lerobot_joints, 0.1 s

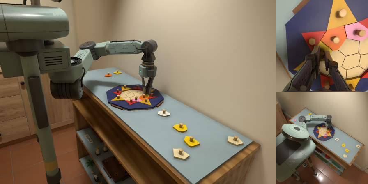R joints -61 100 75 116 -105 -98 45, 645 9 43, 0 0 -100, -97 22 0, 10. Torso joints 598. Base. Camera 71 -745 457, 52 75 -41, 84 -55 5
{"j1.pos": -60.8, "j2.pos": 99.9, "j3.pos": 75.4, "j4.pos": 116.4, "j5.pos": -105.5, "j6.pos": -98.4, "j7.pos": 44.9, "grip.pos": 9, "t1.pos": 598.2, "forward.pos": 0.0, "left.pos": 0.0, "turn_left.pos": 0.0}

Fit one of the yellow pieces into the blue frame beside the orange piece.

{"j1.pos": -60.8, "j2.pos": 99.9, "j3.pos": 75.4, "j4.pos": 116.4, "j5.pos": -105.5, "j6.pos": -98.4, "j7.pos": 44.9, "grip.pos": 18, "t1.pos": 598.2, "forward.pos": 0.0, "left.pos": 0.0, "turn_left.pos": 0.0}
